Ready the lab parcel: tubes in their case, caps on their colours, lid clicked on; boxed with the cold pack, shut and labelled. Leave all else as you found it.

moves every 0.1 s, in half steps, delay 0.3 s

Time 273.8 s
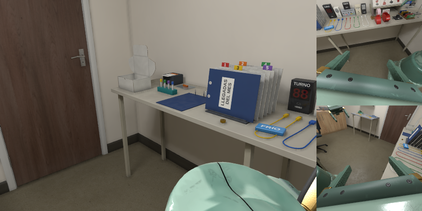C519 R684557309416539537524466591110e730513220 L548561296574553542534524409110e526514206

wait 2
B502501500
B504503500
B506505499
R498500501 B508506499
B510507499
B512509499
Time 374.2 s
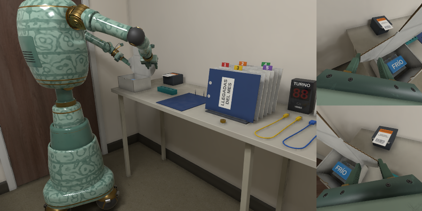C519 R484571667518565574597500477050e470513557 L440572723576565501502500400050e333502726

R464500501500532500495 L492500463499470498495
R463500503500530500500 L496500462499470498500
R465500507500530500495 L500500462500470500495
R465500511500532500500 L505500461500470500500
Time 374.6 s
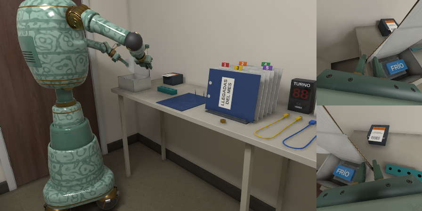C519 R479570664534564569590500456020e467519556 L436571720574565519524501403020e326515724

R467502515500532500497 L510502463502470499496
R468502517501530497500 L512502462502470499500
R472506515503526494497 L508506469503474494497
R473510509510520488500 L505510470509480486500
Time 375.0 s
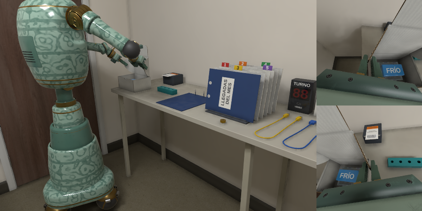C519 R472570665549564559577500436011e462530562 L435571713568565535546500411011e330524718

R478518500517514480500 L496518479518484479500
R480524492523506470500 L489524483524492472500
R482528487526500464500 L485528485527498466500
R485530485528498463500 L485530488531502464500
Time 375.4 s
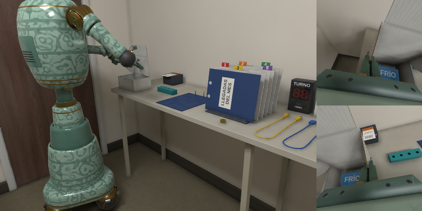C519 R467571668560561551565501424003e454542571 L437571707563561548560500420005e336532710

R488532486526496464500 L484532490532504465500
R492532489523494466500 L485530492528506472500
R493526490517494473500 L490526494522506477500
R494520492511496483500 L494518497517504485500
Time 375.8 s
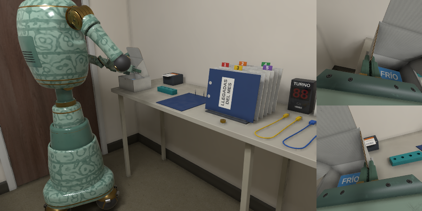C519 R463576666574532559562501421003e448546567 L434577703573531560564499423004e332540704

R497512495504498491500 L496510497510500493500
R498508496501500497500
L499502503500498500500
L499500503
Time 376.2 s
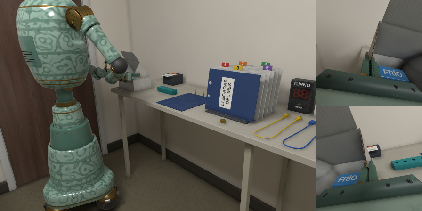C519 R461581664576507564565500424003e444549566 L432582702580507560560501420003e330545699

hold
R500500500500500500500
hold
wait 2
R500500500500500500518
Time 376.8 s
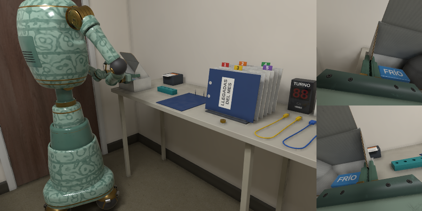C519 R461581664577504564564499423003e443550567 L432583701580505560560501420003e331546698

hold
hold
hold
R496500497
R491500491498498501500
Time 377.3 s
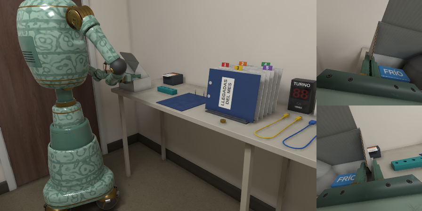C519 R461581664577504564564499423021e443550567 L432583702580505560560502420003e331546698

R483502484
R474500475
R465496467501500502500
R463494456502498508500
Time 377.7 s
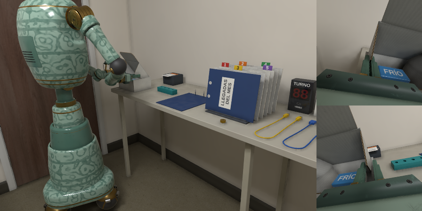C519 R459582663576505565565499424021e443550566 L432583702580505560560502420003e331546698

R476492445504496516500
R499486437509494529500
R527478439513494543500
R551466446520494555500
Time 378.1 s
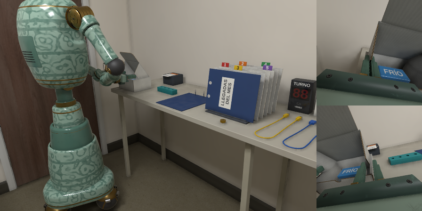C519 R453581655575508565565503424021e441550560 L432583702580505560560502420003e331546698

R567454460523494562500e575380441
R572442483524496564500e572374460
R570434509523500562500
R561428531523506562500
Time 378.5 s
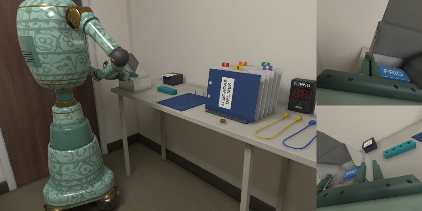C519 R460575642566525571563534430021e450536545 L432583702580505560560502420003e331546698

R551428550522510560500
R537428566520512560500
R519432576517514559500
R498438582513518559500
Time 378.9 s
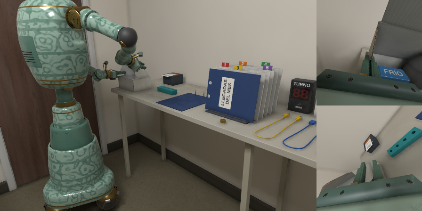C519 R472564644553538576542566437021e463512539 L432583702579505560560502420003e331546698

R479444585506518560540
R459452587503516562540e523530596
R443458586499516564540
R429466580494514562518
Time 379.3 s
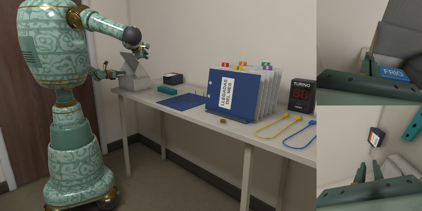C519 R477547662540551576497584445021e467511547 L432583702579505560560502420003e331546698

R421470573491510561500
R421476561491508557500
R432482547493506547500
R452488529496502531500
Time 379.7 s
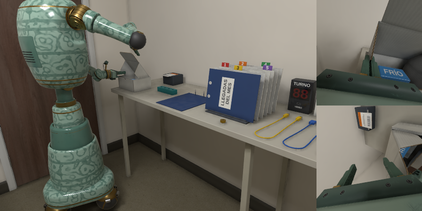C519 R464539680521567571454571446079e471518569 L432583702580505560560502420003e331546698

R471494517499500519500
R486498507
hold
R500498500500500500500
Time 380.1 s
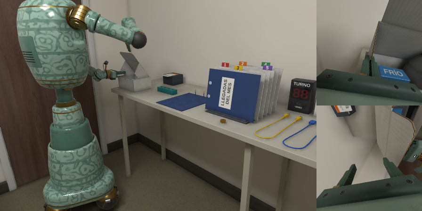C519 R452535689502574567434551445079e471518586 L432583702580505560560502420003e331546698

R502500499
hold
hold
hold
R496502497
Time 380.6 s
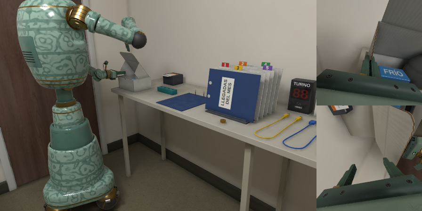C519 R451535690500574567433550445079e471518587 L432583702580505560560502420003e331546698

R493506495
R488514490496500502500
R484522486496500505500
R478528484492500511500
R475534482488500515500
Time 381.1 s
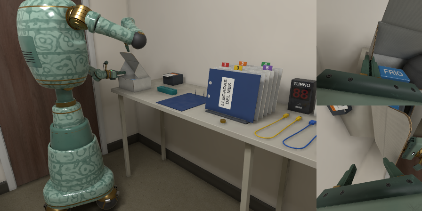C519 R450536689500574567433550445079e471518586 L432583702580505560560502420003e331546698

R477540482485500519500
R481548485482500523500
R486556490477500525500
R492560493476500528500
